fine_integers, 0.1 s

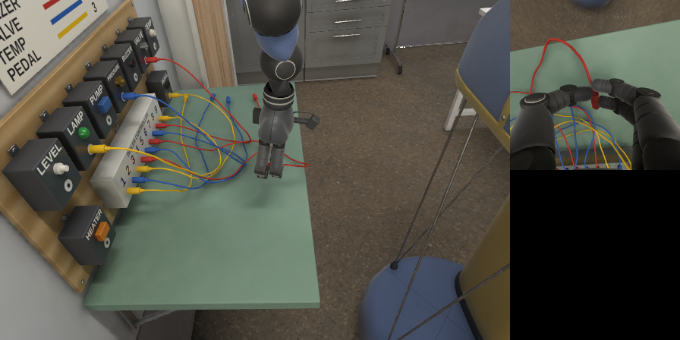R 565 -49 888, 11 -2 -99, 21 98 0, 2, tips 0 -15 158, 15 4 160, -15 16 161. Base. Camera 534 523 1410, 10 -73 -67, -99 -4 -9
56546,-4894,88841,3202,30131,-147,217,0,-1475,15803,1517,383,15957,-1517,1602,16066,0,0,0

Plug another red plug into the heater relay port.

57155,713,89217,2280,30124,26,0,0,-279,15087,1517,-500,15424,-1517,406,15443,10,1,4
